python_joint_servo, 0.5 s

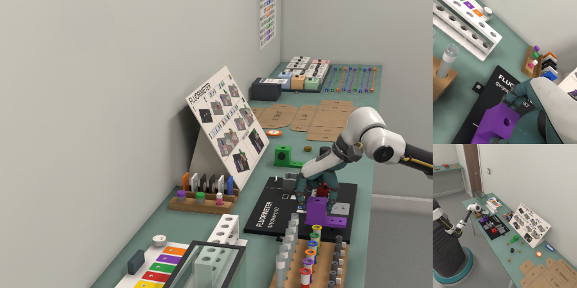R joints 4 13 111 -6 -84 31, 443 -341 63, -1 -1 -100, 87 -50 0, 38, tips 15 18 124, 23 71 125, 6 71 125, -10 43 56, -22 41 51. Torso joints 428. Base. Camera 955 826 670, -22 -92 -34, -97 24 -3
arm.servo_j([0.072, 0.231, 1.942, -0.113, -1.464, 0.543])
arm.gripper.move(0.038)
arm.move_thumb(0.015, 0.018, 0.124)
arm.move_index(0.023, 0.071, 0.125)
arm.move_middle(0.006, 0.071, 0.125)
arm.move_ring(-0.010, 0.043, 0.056)
arm.move_little(-0.022, 0.041, 0.051)
torso.move(0.428)
base.move(0.000, 0.000, 0.000)

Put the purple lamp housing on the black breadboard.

arm.servo_j([0.055, 0.219, 1.902, -0.126, -1.408, 0.550])
arm.gripper.move(0.023)
arm.move_thumb(0.018, 0.047, 0.116)
arm.move_index(0.022, 0.057, 0.121)
arm.move_middle(0.006, 0.058, 0.121)
arm.move_ring(-0.010, 0.042, 0.056)
arm.move_little(-0.021, 0.041, 0.051)
